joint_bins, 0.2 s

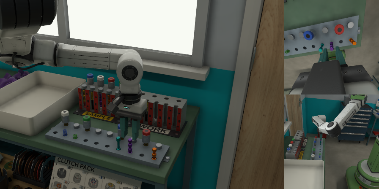R joints -53 61 110 115 -55 -86 -67, 639 -83 887, 0 0 -100, -1 -100 0, 27. Torso joints 547. Base. Camera -131 -412 1434, 84 32 -44, 36 -93 2

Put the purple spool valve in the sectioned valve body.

128 126 130 125 130 130 129 74 128 128 128 128
